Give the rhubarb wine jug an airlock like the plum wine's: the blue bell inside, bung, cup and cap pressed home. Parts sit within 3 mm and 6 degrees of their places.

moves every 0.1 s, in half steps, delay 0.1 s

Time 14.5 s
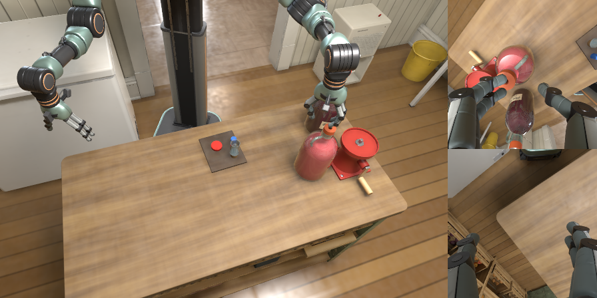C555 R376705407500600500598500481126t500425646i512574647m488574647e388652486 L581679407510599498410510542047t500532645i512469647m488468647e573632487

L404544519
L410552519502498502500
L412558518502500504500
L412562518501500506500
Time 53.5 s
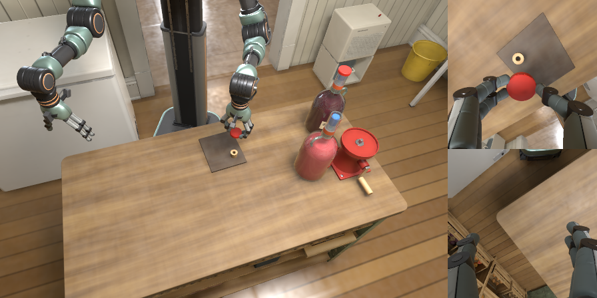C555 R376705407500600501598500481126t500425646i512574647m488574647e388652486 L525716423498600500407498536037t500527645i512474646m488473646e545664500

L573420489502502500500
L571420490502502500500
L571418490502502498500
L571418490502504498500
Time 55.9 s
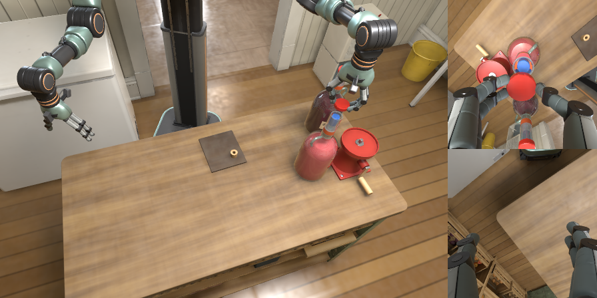C555 R376705407500600501598500481126t500425646i512574647m488574647e388652486 L598662408502600500409502542037t500527645i512474646m488473646e577621484

L483508478
L483512478
L490516487
L496516498
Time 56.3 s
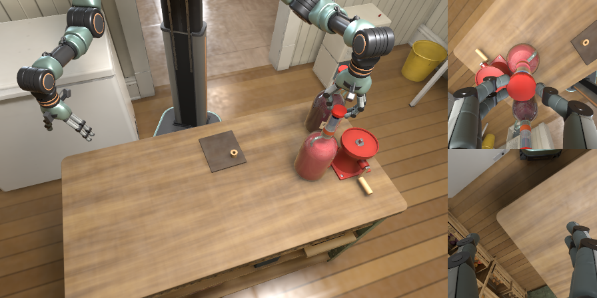C555 R376705407500600501598500481126t500425646i512574647m488574647e388652486 L595665403502600500409501542037t500527645i512474646m488473646e572625479

L498516504498500500500
L498514504
L498508504
hold
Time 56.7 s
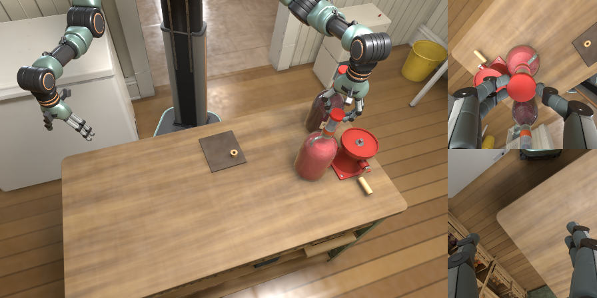C555 R376705407500600500598500481126t500425646i512574647m488574647e388652486 L595668404501600499409502542037t500527645i512474647m488473646e572625479

hold
hold
Lt500483495i500513497m500514497
Lt500494499i500504499m500505499
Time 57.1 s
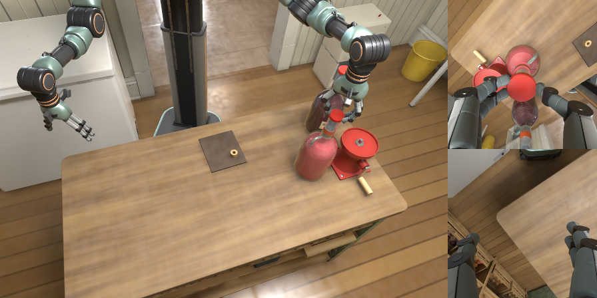C555 R376705407500600500598500481126t500425646i512574647m488574647e388652486 L595669403501600499409502542037t500527645i512474647m488473647e572626479

Lt500501500i500499500m500499500
Lt500502500i500498500m500498500
Lt500503500i500497500m500497500
L498500504t500503500i500496500m500496500
L498512504t500510500i500490500m500490500
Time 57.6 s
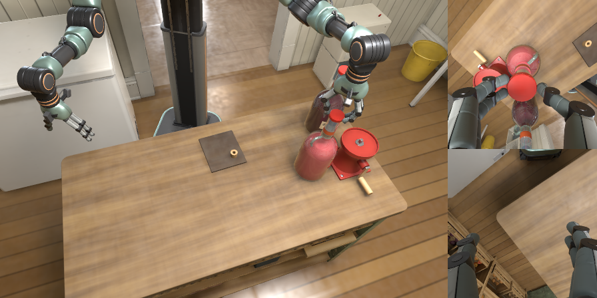C555 R376705407500600501598500481126t500425646i512574647m488574647e388652486 L595669403501600499409502542043t500531646i512471647m488470647e572626479

L500526504500500502500t500508500m500492500
L500548502
L500564502500500502500
L498570504
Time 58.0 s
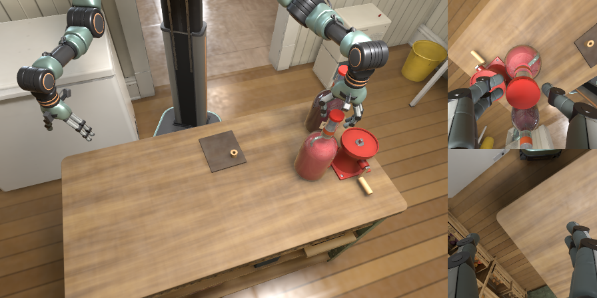C555 R376705407500600500598500481126t500425646i512574647m488574647e388652486 L596677403500600499409500542059t500539646i512463647m488462647e570629479

L496566504
L498550504
L498536502500500500500
L498526502
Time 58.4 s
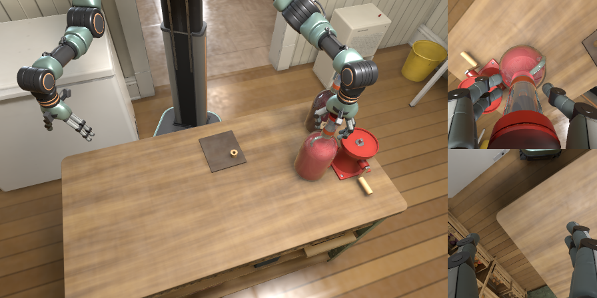C555 R376705407500600501598500481126t500425646i512574647m488574647e388652486 L596690403500600500409500542060t500539646i512462647m488462647e567633478

L500526502
L502524502
L502532502
L502540502
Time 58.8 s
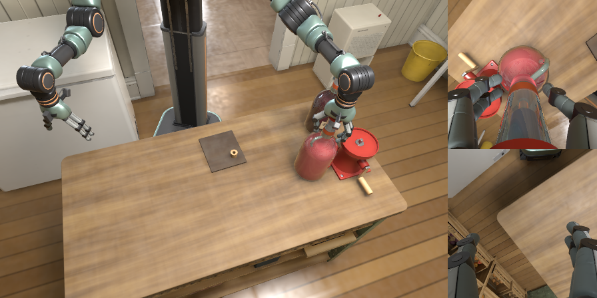C555 R376705408500600500598500481126t500425646i512574647m488574647e388652486 L596693403500600499409501542060t500539646i512462647m488462647e565633476

L502546502
L504548502
Lt500500499
hold
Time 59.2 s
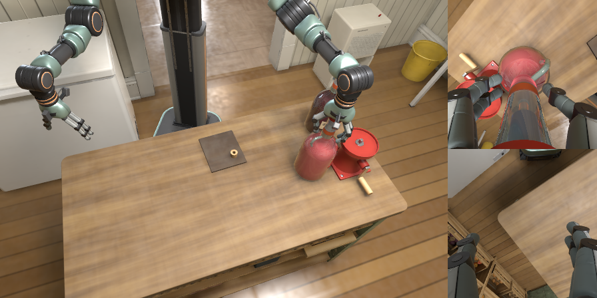C555 R375705408500600500598500481126t500425646i512574647m488574647e388652485 L596693403501600498409501542060t500539646i512462647m488462647e564633475

hold
L502532504
L501514506
L500492504
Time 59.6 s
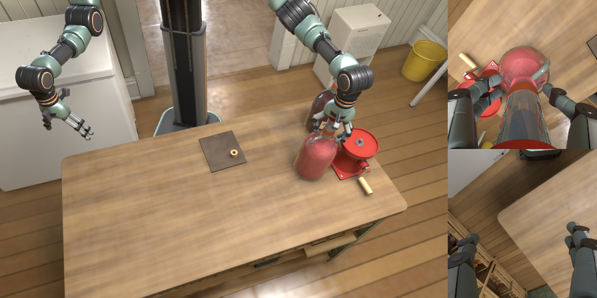C555 R376705407500600500598500481126t500425646i512574647m488574647e388652485 L596693403500600499409501542060t500539645i512462647m488462647e565633476

L499468506
L499434506t500500501
L497406508
L497392508
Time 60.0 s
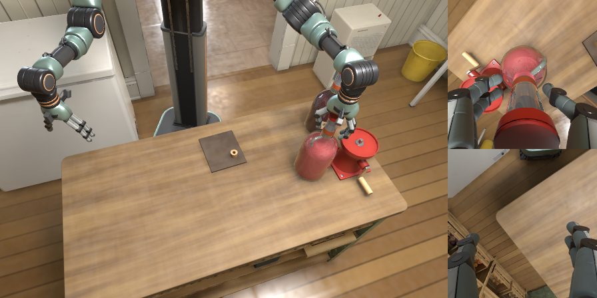C555 R377705407500600501598500481126t500425646i512574647m488574647e388652486 L596682403500600500409500542060t500539645i512462647m488462647e569630479

L495394507
L489398507
L475408513t500504500i500496500m500496500
L447430526t500505500i500495500m500495500
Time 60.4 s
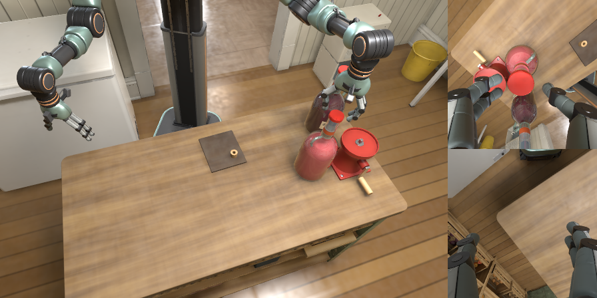C555 R376705407500600501598500481126t500425646i512574647m488574647e388652486 L593661404500600499409500542061t500540646i512462647m488462647e573623479

L420454540
L409466547
L415474544
L435482534
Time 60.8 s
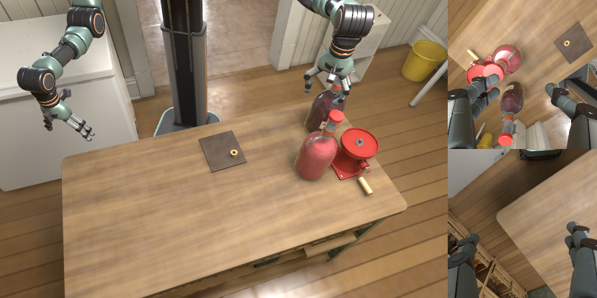C555 R376705407500600500598500481126t500425646i512574647m488574647e388652486 L576653412501600500409501542069t500544646i512458647m488458647e580618488

L456488521
L477494511
hold
hold
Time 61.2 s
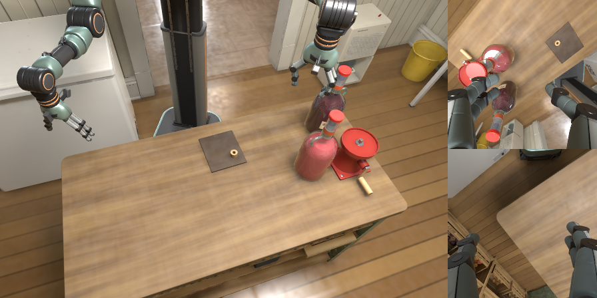C555 R376705407500600501598500481126t500425646i512574647m488574647e388652486 L570651414500600500409500542069t500544646i512458647m488457647e581616490

L499498506
hold
hold
hold
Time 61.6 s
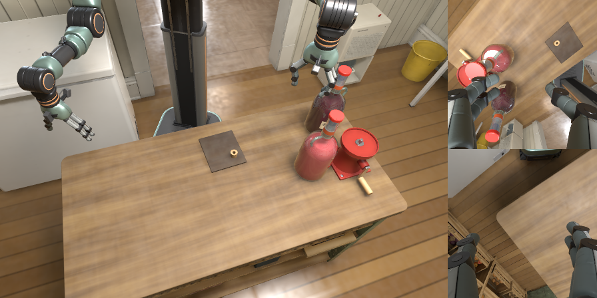C555 R376705407500600500598500481126t500425646i512574647m488574647e388652486 L570651414500600500409500542069t500544646i512458647m488457647e581616490

hold
hold
hold
hold
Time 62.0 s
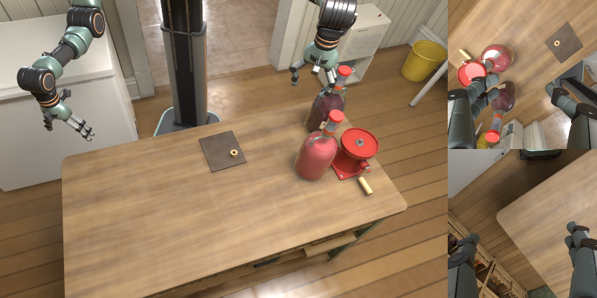C555 R376705407500600501598500481126t500425646i512574647m488574647e388652486 L570651414500600500409500542069t500544646i512458647m488457647e581616490

hold
hold
hold
hold
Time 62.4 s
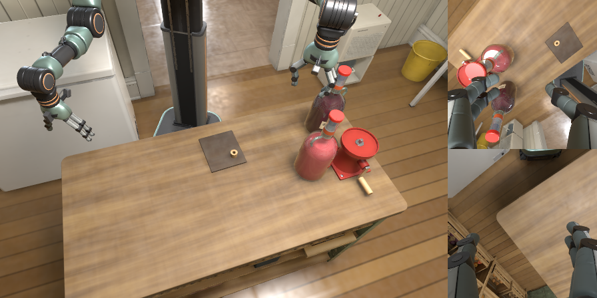C555 R376705407500600501598500481126t500425646i512574647m488574647e388652486 L570651414500600500409500542069t500544646i512458647m488457647e581616490

done
